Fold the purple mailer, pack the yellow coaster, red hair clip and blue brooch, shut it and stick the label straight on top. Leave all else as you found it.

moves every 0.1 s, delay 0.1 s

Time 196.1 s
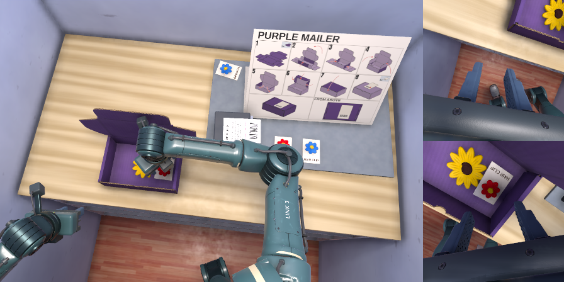C572 R468729307498600505582498557060e546686294 L408723275505594534600497495033e357690202

R564490490510533504500
R563492493510533504500
R558494504511529504500
R548495521511520503500
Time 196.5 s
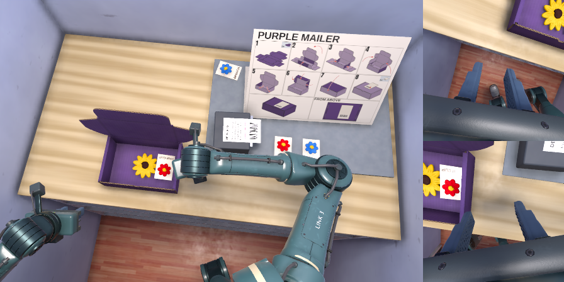C572 R494724304498598522599498514060e572681284 L408723274505594534600497495033e357690202

R536497541511511501500
R525499557512505500500
R517501566511503500500e503494499
R511502569508502500500
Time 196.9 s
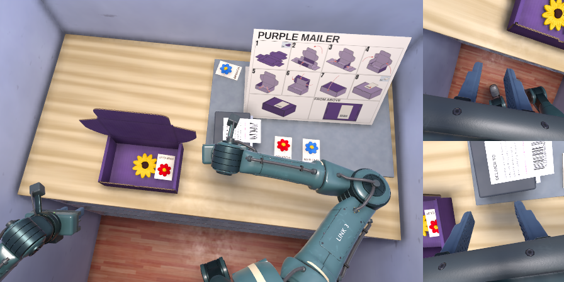C572 R507723319500593536600500499060e580677279 L408723274505594534600497495033e356690202

R506503570507501500500
R502506570506501500500
R499508567505504499500
R497511561503508499500
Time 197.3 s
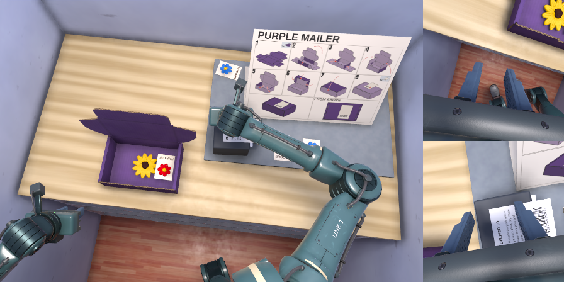C572 R511725347501589545600500496060e574679283 L408723274504594534600497495033e357690201

R496514557502510500500
R496516555502511500500e456505521
R496516552502511500500e452501520
R495515549502511500500
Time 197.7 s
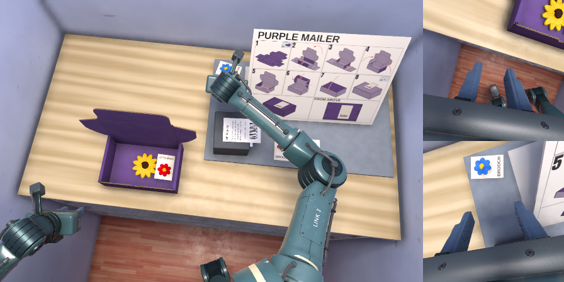C572 R510731372508588547599500483060e558683291 L408723274504594534600497495033e357690202

R495513541502509500500
R496508525502505500500
R497503510501502500500
hold
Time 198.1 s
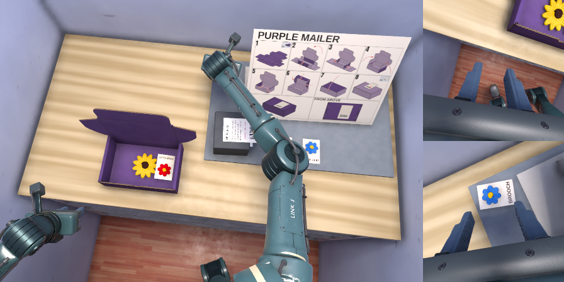C572 R509736388515587548596500471060e539682297 L408723275505594534600497495033e357690201

hold
hold
hold
R500500499
